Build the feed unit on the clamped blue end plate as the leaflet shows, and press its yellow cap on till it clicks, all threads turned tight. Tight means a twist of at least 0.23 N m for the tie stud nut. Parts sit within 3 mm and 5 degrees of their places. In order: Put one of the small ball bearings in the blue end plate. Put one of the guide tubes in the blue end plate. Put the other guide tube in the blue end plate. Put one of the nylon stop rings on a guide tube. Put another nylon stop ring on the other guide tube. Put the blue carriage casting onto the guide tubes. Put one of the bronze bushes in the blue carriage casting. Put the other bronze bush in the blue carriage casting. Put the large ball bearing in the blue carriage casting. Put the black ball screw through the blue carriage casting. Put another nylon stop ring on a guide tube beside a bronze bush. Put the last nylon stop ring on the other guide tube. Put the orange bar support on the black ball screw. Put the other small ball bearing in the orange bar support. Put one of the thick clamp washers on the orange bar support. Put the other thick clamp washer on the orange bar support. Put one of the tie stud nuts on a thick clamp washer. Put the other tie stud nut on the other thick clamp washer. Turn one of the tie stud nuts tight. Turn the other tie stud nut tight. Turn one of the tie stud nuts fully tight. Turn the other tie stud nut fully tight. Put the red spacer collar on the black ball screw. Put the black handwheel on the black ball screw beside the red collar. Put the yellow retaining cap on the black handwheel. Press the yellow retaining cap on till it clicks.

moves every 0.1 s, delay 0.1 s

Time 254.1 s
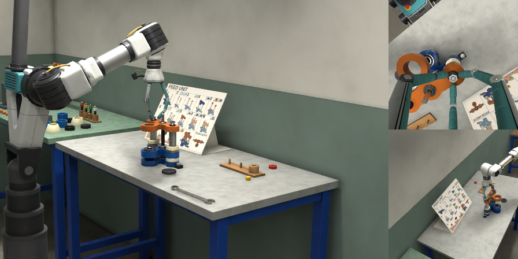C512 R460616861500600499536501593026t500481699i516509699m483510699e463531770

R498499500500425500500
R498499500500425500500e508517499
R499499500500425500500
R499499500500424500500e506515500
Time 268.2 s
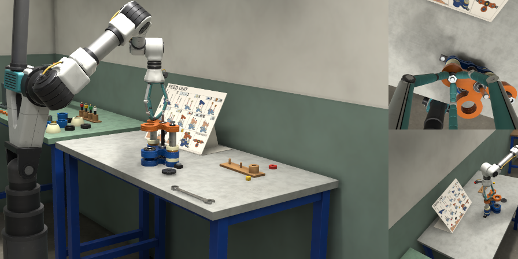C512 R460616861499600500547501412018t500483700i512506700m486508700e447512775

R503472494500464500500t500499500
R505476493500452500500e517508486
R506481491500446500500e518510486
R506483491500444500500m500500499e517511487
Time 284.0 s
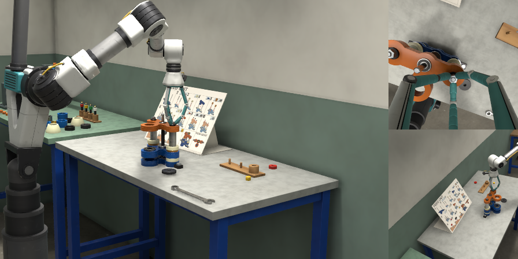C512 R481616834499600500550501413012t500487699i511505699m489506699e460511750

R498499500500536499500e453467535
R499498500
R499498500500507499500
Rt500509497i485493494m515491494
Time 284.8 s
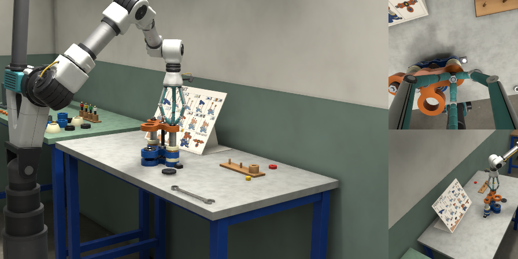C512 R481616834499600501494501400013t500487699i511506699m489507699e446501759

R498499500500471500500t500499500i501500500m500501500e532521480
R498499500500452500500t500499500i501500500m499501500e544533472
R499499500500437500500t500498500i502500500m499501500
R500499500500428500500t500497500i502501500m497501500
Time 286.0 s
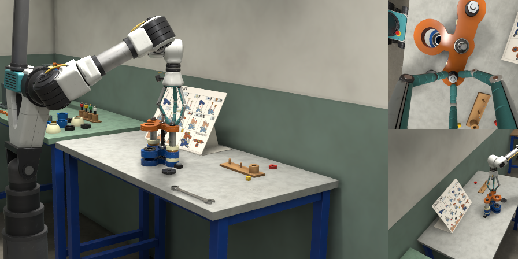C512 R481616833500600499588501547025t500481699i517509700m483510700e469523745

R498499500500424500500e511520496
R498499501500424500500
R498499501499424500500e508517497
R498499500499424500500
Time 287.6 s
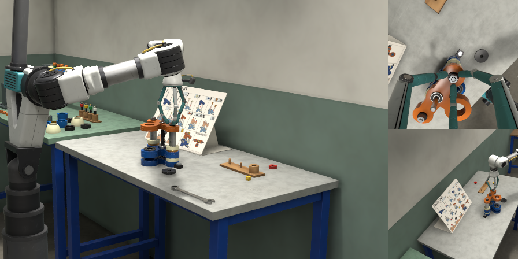C512 R481616834500600501435500424026t500480699i517509700m483510700e479545741

R499498500500435500500
R498498500500458500500
hold
hold
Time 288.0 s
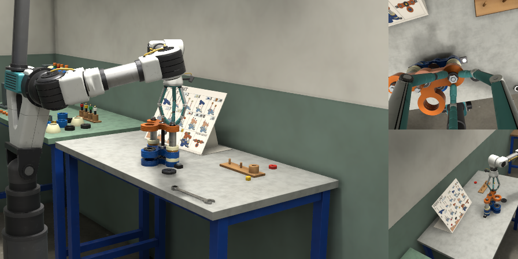C512 R481616833499600501497500400026t500480699i517509700m483510700e479548741

hold
hold
Rt500502500i498499500m503498500
R499499500500502500500t500507500i495498500m505497500
R499499500500508500500t500510500m505497500
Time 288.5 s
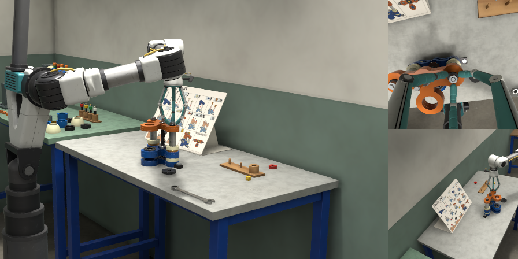C512 R481616833499600501499501400023t500482699i516509700m485509700e479548741

R499499500500518500500t500504500i495498500m505497500
R499499500500537499500t500499500i496497500m501499499e499495499
R499499500500555499500t500505498i494496498m507495497
R498499500500568500500t500511496i489494495m513491494e498489500
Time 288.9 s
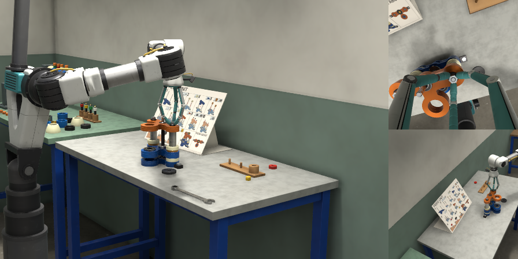C512 R481616833499600501473501404016t500485700i512506700m487508700e479547741

R498499501500574500500t500512496i489495495
R498499501500576500500m513490495e496487500
R498499500500576500500t500511497i487494495m514489494
R498499500500576500500t500512496i485492494m515488493e496487501
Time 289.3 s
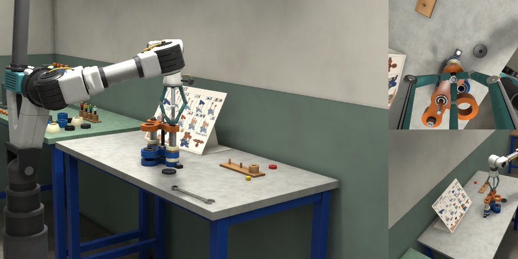C512 R481616833500600501410500456013t500488699i511506699m489508699e478544741

R498498501500576500500t500513495i483491493m517487492
R498498501500576500500e496488503
R498499501500576500500i483492493e495487503
R499498501500576500500m516487493
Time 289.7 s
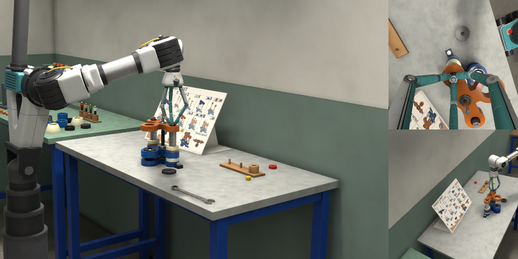C512 R481616833500600500405500530012t500488699i511506699m489507699e477539741

R499498501500576500500e494486503
R499498501500576499500
R499498501500576499500e493484504
R499498501500576499500
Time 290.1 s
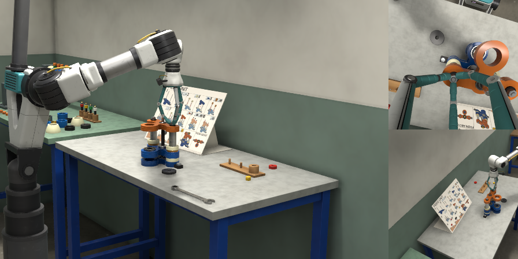C512 R481616833501600500473501596012t500488699i511506699m489507699e475534742

R500498501500577500500e493486504
R500498501500577500500e492485504
R500498500500576500500
R499498500500576500500e490482504
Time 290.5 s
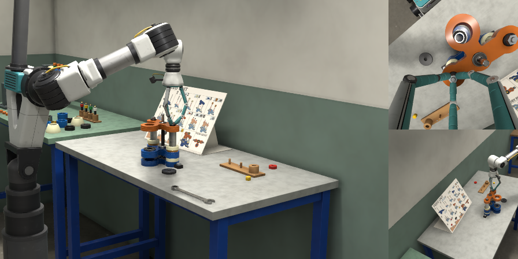C512 R481616834500600499557501582012t500487699i511506699m489506699e472529744

R499498500500576499500
R499498500500576499500e488481505
R499498500500576499500
R499498499500576500500e486480506
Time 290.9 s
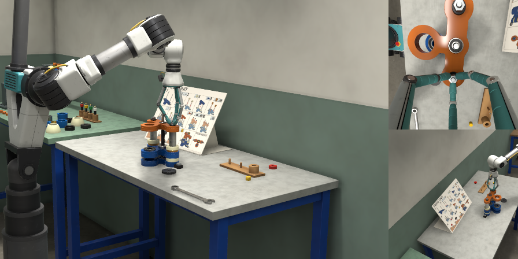C512 R481616834499600499600501509012t500488699i510506699m488506699e469523746

R499498499500576500500
R499498500500576500500e483478509
R499498500500575499500
R499498499500568499500
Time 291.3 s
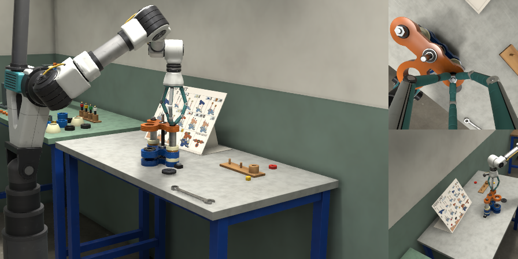C512 R481616834498600500571501429012t500488699i510506699m488506699e463515748

R498498499500560499500t500512496i487492494m516490493e480481513
R498499499500551500500t500509497i490494496m512492495e463470527
R498498500500535500500e463472528
R499498500500519500500t500510497
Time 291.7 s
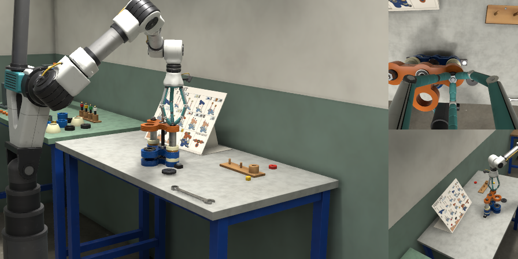C512 R481616833499600501510501400013t500487699i511505699m488506699e456508752

R499498500
Rt500510497i488493495m512491495
Ri489494495m512492495
hold
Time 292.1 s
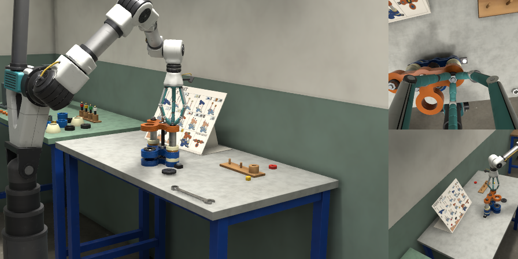C512 R481616834499600501499501400013t500487699i510506699m488506700e449503757

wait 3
Ri490494496
hold
hold
R499497500500491499500t500505499i495497498m506496498
R499498500500479499500t500501500i499500500m500500501e519514488
R498498500500458500500t500499500i501500500m499501500e532525480
R499498500500442500500t500498500i502501500e540535475
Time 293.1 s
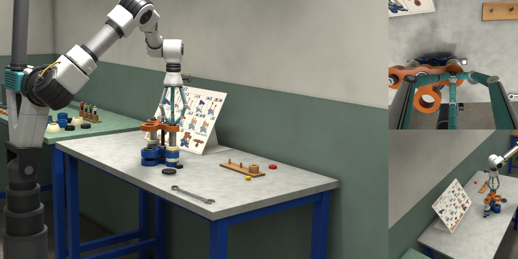C512 R481616834499600501513501401015t500487699i511507699m487506700e450503756

R499499500500431500500t500498499m499501499
R499499500500427500500t500498500i502501500m498502500e529531484
R498498500500425500500t500497500i503501500m497502500
R498498500500424500500e519524491
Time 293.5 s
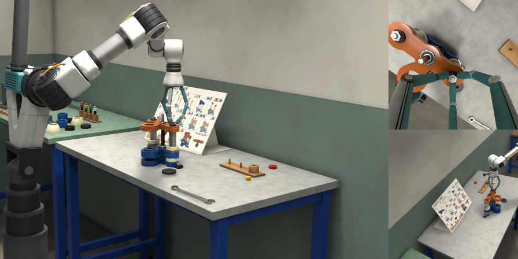C512 R481616833499600500579501439020t500483699i513508699m485508700e462514748

R498499500500424500500
R499499501500424500500i501501500e515523494
R499499501500425500500i501501500
R498499501500425500500e512520496
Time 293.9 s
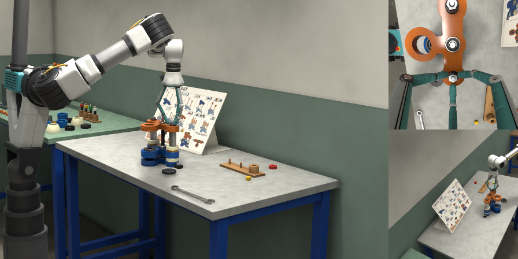C512 R481616833500600499599500511024t500481699i515509699m483509700e468521745

R498499500500425500500
R498499500500424500500e510518496
R498499500500424500500
R498499500499424500500
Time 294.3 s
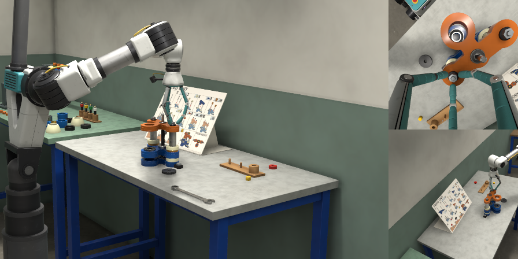C512 R481616833500600500546500589025t500481699i516510699m483509700e472528743

R498499501500424500500e508517497
R499499500500425500500
R499499500500425500500
R499498500500425499500e507517497
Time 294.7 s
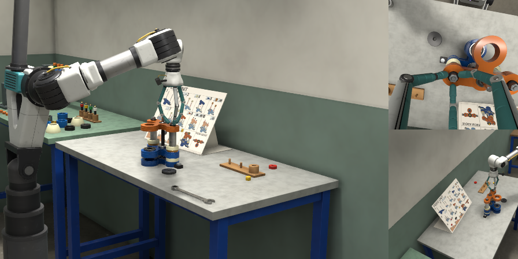C512 R481616834500600500462500592025t500481699i516510699m483509700e474533742

R499499500500424499500
R499498500500424499500e505513497
R498499500500424500500
R498499500499424500500e504512500
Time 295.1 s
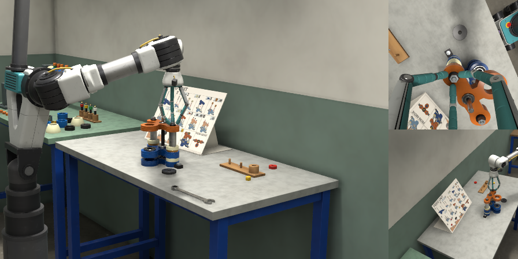C512 R481616833501600501405501530025t500481699i516510699m483509700e477539741

R498499500499424500500
R499499500500424500500e504512500
R498499500500425500500
R499499500500425500500
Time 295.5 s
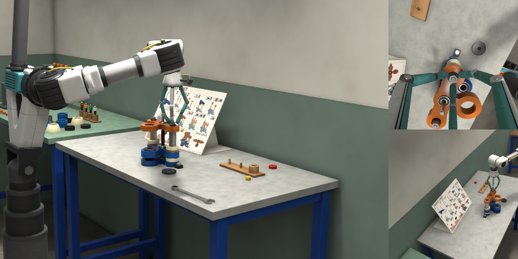C512 R481616833500600501416500446025t500481699i516510699m483509700e478543741

R499499500500425500500e503512501
R499498500500428500500
R498498500500448500500
R498499500
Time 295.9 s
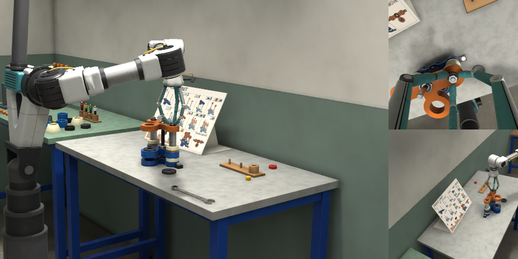C512 R481616833499600500485500401025t500481699i516510699m483509700e479546741

hold
hold
hold
hold
hold
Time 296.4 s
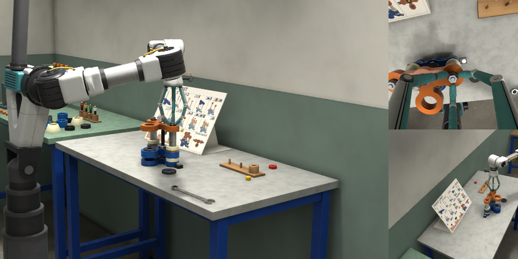C512 R481616833499600500500500400025t500481699i516510699m483509700e479548741

hold
R498499501
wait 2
Rt500505500i496497500m506498499
R499499500500501500500t500509500i492495500
R499499500500508500500t500504500i496498500m505498500
R499499500500518500500t500499500i496498500m499500500
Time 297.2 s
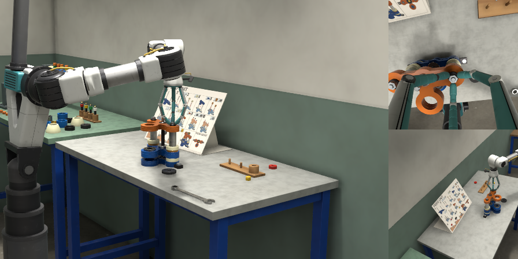C512 R481616834499600500499500400016t500486699i512507699m487508699e479548742

R499499500500537500500t500504498i495497498m506496498e499494498
R498499500500555499500t500511496i488494495m512492495
R498499500500568499500e498490499
R498498500500574499500m512492495
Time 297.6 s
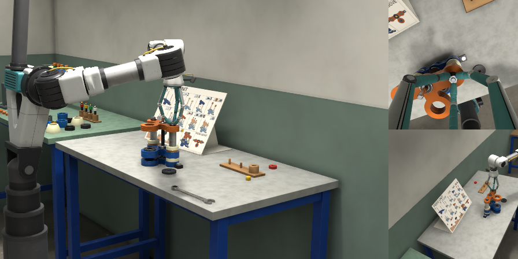C512 R481616833499600501465500406014t500487699i511506699m488508699e479546741

R498498501501576500500i488494495m513491495e497489499
R498498501501576500500t500511497i486493494m514490494
R498498501500576500500t500512496i484492493m516489493e496488500
R498498501500576500500i483491493m516488493
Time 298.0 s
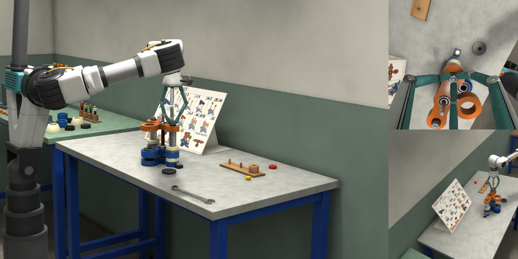C512 R481616833500600501406501465013t500488698i511506699m489508699e478543741

R498498501500576500500e495486502
R498498501500576500500i483492493
R499498501500576500500e494484504
R499498501500576500500
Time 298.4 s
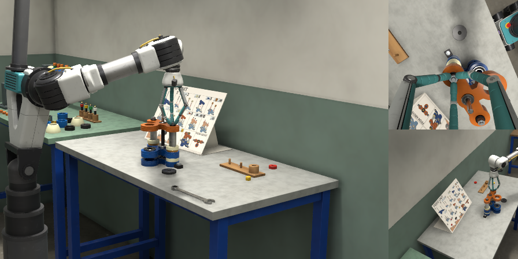C512 R481616833501600500413500550012t500488699i511505699m489507699e476538741

R499498501500576499500e494486504
R499498501500576499500e493485504
R500498501500577500500
R500498501500577500500i482493493m514488493e492484504
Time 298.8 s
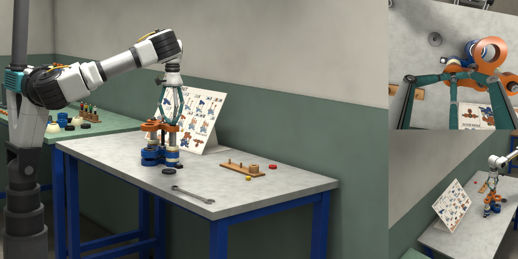C512 R481616833501600499482501598012t500488699i511505699m489507699e474533743

R500498501500577500500
R500498501500576500500e491483504
R500498500500576499500
R500498500500576499500e490483504
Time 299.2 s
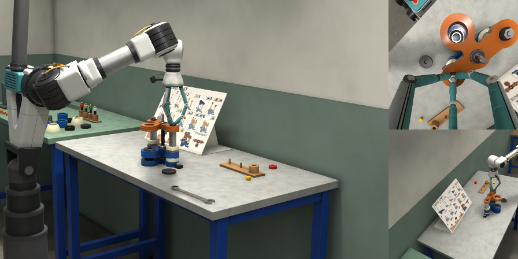C512 R481616834500600499565501576012t500487699i510505699m488506699e471527744

R500498499500576499500i484493494m516491494e489482505
R500498500500576500500
R499498499500576500500e486480506
R499498499500576500500
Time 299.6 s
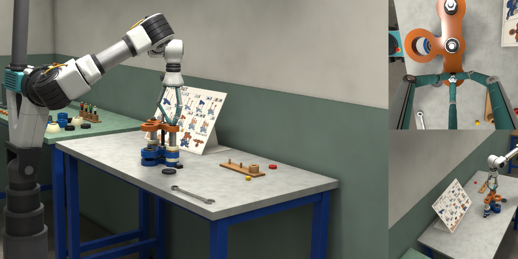C512 R481616834499600499600501499012t500487699i510506699m488506699e468521746

R499498500500576499500e482478509
R499498500500575499500
R499498500500568499500e481480512
R498498500500560500500m516489493e481481513
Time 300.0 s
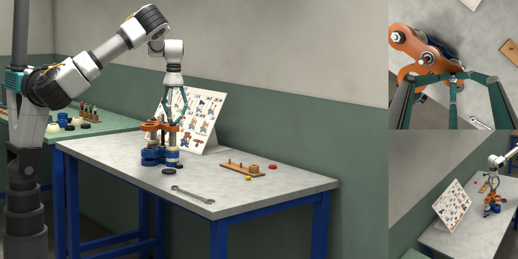C512 R481616834499600500563501423012t500487699i510505699m488507699e462514749

R498499500500551500500e465471525
R499498500500536500500m514486493e466474525
Ri481496493m513484493
Ri481498493m512482492
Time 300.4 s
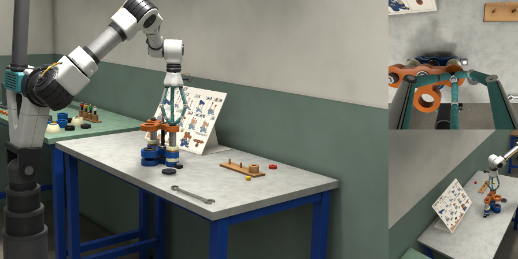C512 R481616834499600501506501400013t500488699i511503699m490510699e452505755

hold
Ri482500494m512480492
R497498500
Rt500506498i491500497m507490496
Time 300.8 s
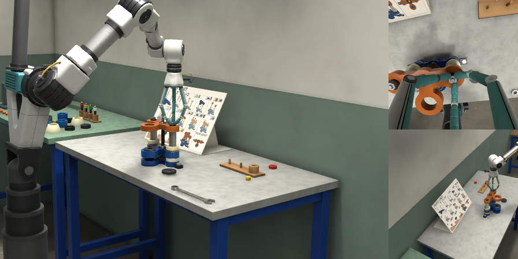C512 R482616834499600501500501400012t500488698i510502698m489510699e449503757

R497499500t500501500i500499500m501500500
Rt500499500i501500500m499501500
Rt500498500i501501500
R498494500t500498500i501502500m498500500
R498487500t500498500i501502500m497501500
R498481500t500497500i502502500m497501500
R498481500t500498500i503503500m498500500
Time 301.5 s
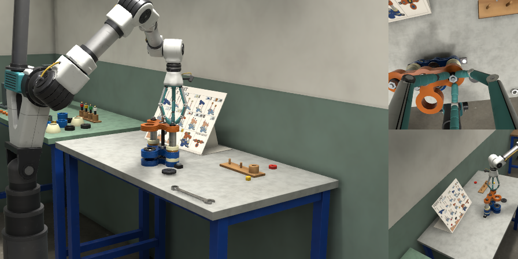C512 R481615834499600501500501400019t500484699i513504699m487512699e449503756

R499486500t500498500i503504500m498499500
Ri502504500m499498500
Rm499498500
hold
